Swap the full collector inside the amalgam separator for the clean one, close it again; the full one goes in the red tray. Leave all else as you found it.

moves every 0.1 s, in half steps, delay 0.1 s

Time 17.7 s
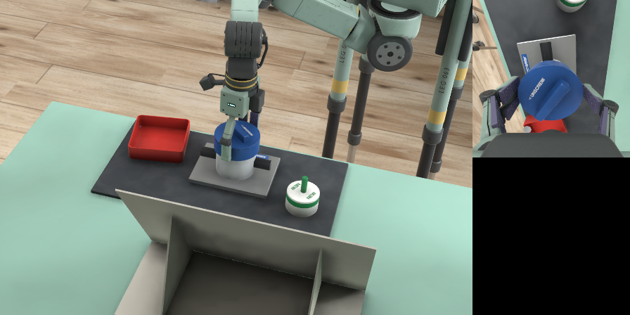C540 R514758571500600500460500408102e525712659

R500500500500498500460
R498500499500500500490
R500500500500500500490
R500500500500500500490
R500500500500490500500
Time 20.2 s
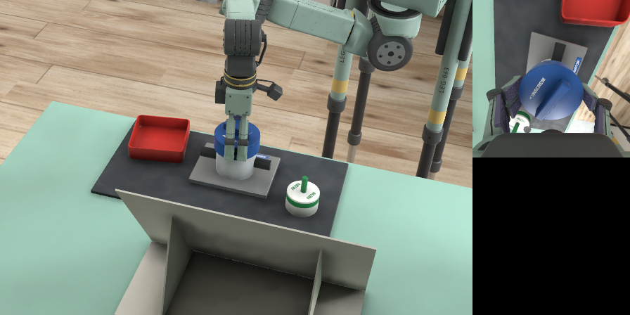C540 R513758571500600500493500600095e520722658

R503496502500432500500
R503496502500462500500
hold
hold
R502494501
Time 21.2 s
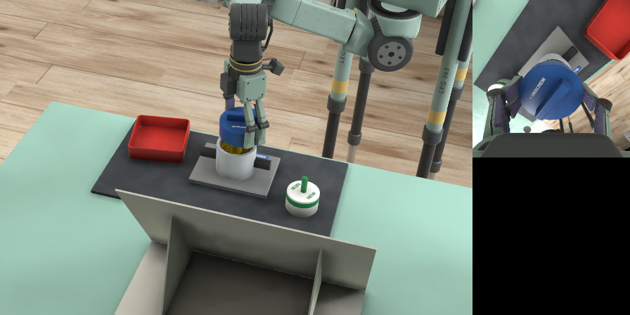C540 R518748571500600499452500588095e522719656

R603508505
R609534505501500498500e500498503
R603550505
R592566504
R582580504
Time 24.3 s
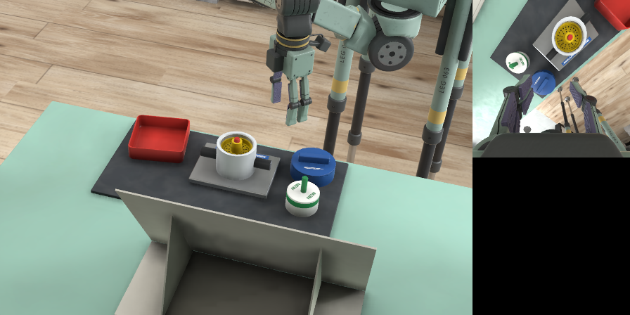C540 R538735572501600500452501587068e526711654

R410542495
R428564497
R453578498
R476574498
R490558500499500502500
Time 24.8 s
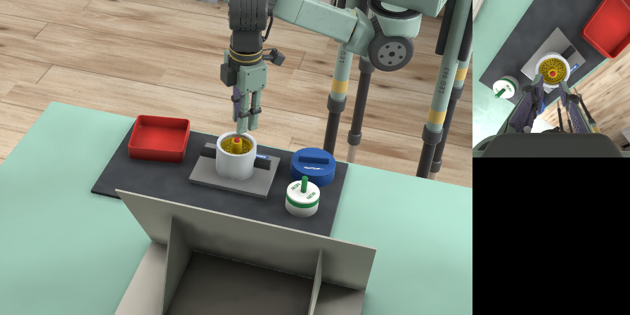C540 R515746571501600501452500587028e522718654

R499538502
R500526500
R500516500
hold
hold
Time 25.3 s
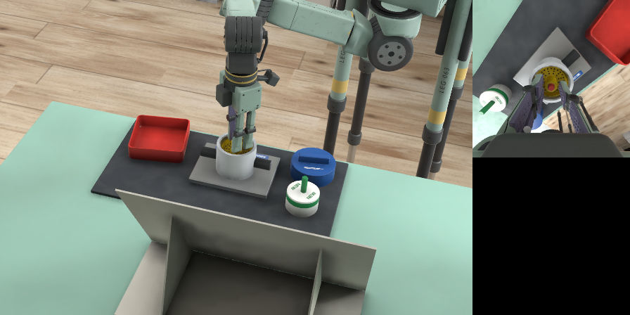C540 R514756571500600500452500587028e520723656

hold
R500500500500500500472
hold
hold
hold
hold
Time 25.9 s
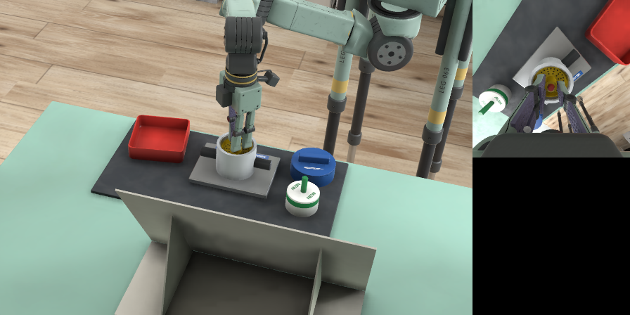C540 R514756571500600500452500588021e520724657

hold
hold
hold
R500490500
R500472500
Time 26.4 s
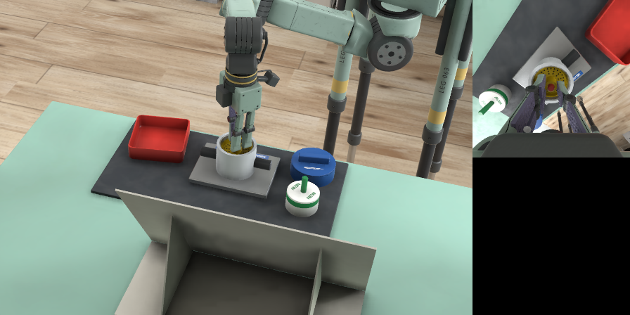C540 R514756571500600500452500587020e520724657

R500454500
R500442500
R497438490
R493430474
R487448449
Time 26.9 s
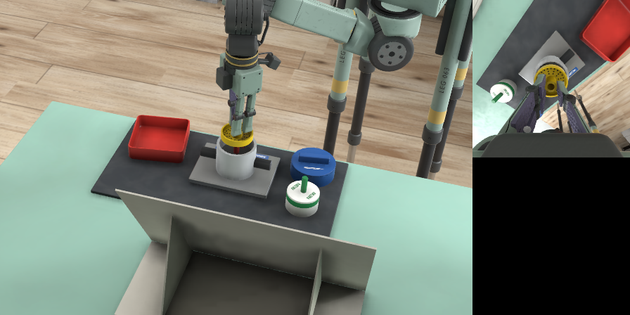C540 R514744571500600500452500587020e523718653

R480480420
R477522410
R478556416
R480582433
R484598449
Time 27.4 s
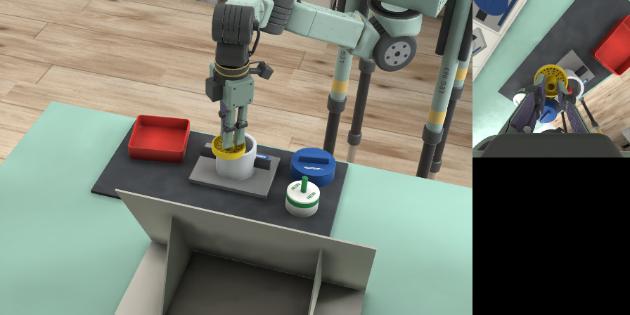C540 R509742552501600501452500588020e529716632

R489602466
R495596481
R498578493
R498556499
R500532500
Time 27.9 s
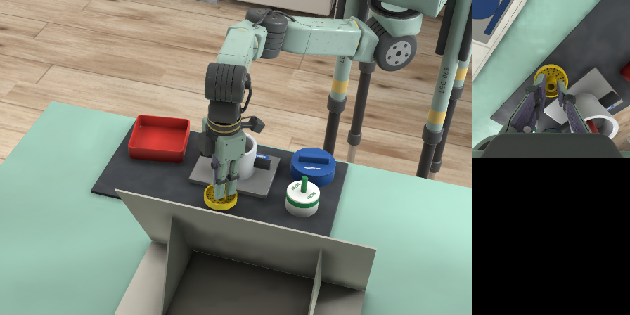C540 R506766544500600500452500587020e526728629

hold
hold
hold
R500502500500500500510
hold
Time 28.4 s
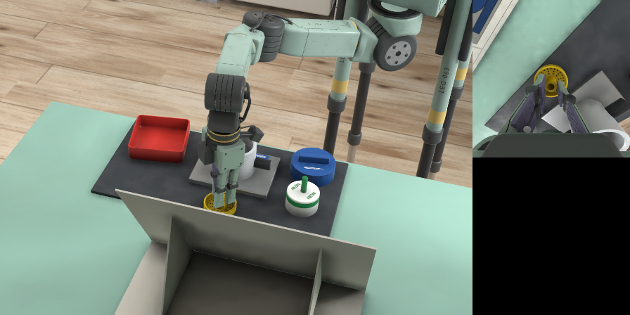C540 R506770544500600500452500588020e525730630

hold
hold
R500490500
R500472500
R502448507500500500491
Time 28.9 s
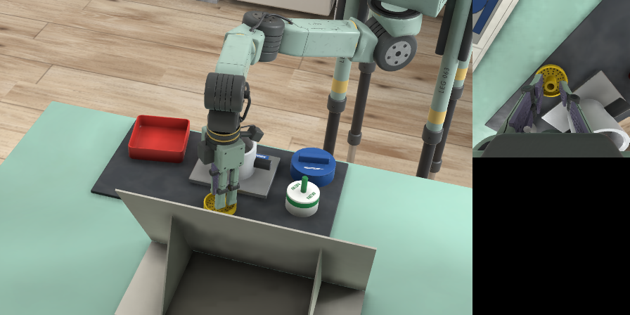C540 R506769544500600500452500588030e526730630

R505430519
R508422535
R513422548
R515430558
R518436568
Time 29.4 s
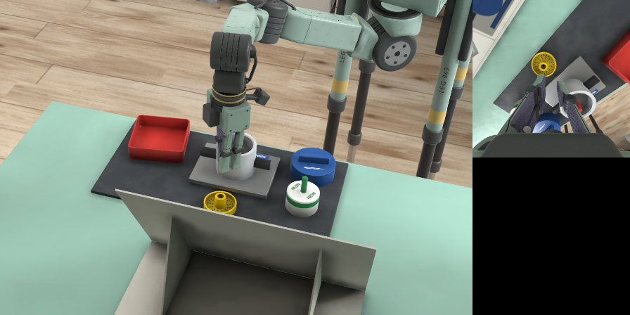C540 R508753550500600500452500588021e527721634

R519454572
R521476573
R517508562
R511544544
R505564522
